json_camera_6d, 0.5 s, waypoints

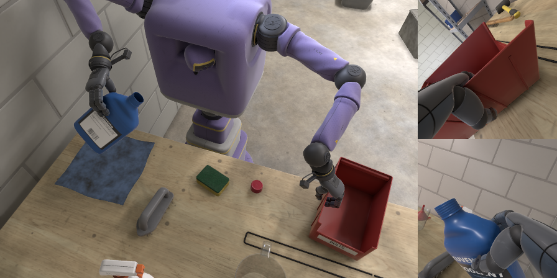R -290 -94 885, 28 89 35, -28 43 -86, 53, tips 17 6 106, 26 75 107, 7 75 107. L 378 198 984, -5 56 83, -87 -44 24, 12, tips 17 -25 105, 26 -52 106, 7 -52 106. Camera 980, -3 -60 -80
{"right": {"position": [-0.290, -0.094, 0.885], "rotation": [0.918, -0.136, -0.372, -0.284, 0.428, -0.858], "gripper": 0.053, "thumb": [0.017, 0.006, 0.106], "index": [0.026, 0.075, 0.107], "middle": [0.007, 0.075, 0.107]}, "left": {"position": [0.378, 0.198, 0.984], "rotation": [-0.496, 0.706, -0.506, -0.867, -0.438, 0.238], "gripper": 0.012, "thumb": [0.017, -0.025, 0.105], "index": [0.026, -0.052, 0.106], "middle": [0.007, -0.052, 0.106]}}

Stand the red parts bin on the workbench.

{"right": {"position": [-0.290, -0.094, 0.885], "rotation": [0.918, -0.136, -0.373, -0.286, 0.426, -0.859], "gripper": 0.038, "thumb": [0.021, 0.045, 0.097], "index": [0.026, 0.047, 0.099], "middle": [0.007, 0.059, 0.105]}, "left": {"position": [0.377, 0.198, 0.986], "rotation": [-0.496, 0.707, -0.503, -0.867, -0.440, 0.235], "gripper": 0.036, "thumb": [0.017, -0.014, 0.106], "index": [0.026, -0.065, 0.106], "middle": [0.007, -0.064, 0.106]}}
